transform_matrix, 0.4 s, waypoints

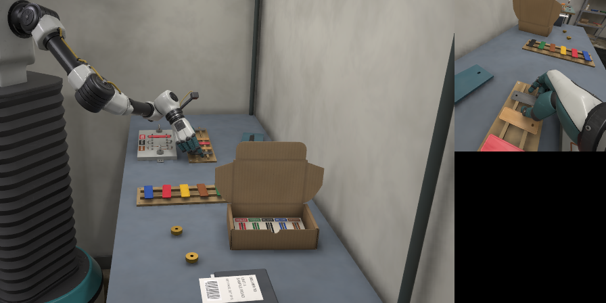R 257 -677 24, 30 -42 -86, -78 -62 3, 23, tips 15 20 125, 15 73 125, 6 43 74, -10 40 66, -21 40 59. Base. Camera -1078 -1493 652, 82 43 -37, 48 -88 3
matrix: 0.544 -0.784 0.300 0.257 -0.665 -0.620 -0.416 -0.677 0.512 0.027 -0.859 0.024; gripper: 0.023; thumb: 0.015 0.020 0.125; index: 0.015 0.073 0.125; middle: 0.006 0.043 0.074; ring: -0.010 0.040 0.066; little: -0.021 0.040 0.059
base: 0.000 0.000 0.000

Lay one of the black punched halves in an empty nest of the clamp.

matrix: 0.544 -0.783 0.301 0.257 -0.665 -0.621 -0.414 -0.676 0.511 0.026 -0.859 0.020; gripper: 0.017; thumb: 0.015 0.027 0.125; index: 0.015 0.067 0.125; middle: 0.006 0.043 0.075; little: -0.021 0.039 0.059
